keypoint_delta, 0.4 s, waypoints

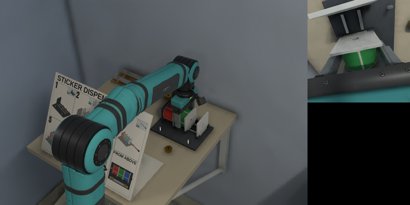R 60 1077 1148, 0 100 0, -59 -1 -81, 79. Base. Camera 1946, -3 65 75, 100 5 0

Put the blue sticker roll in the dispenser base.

R492423501514500489491500507 B500500500
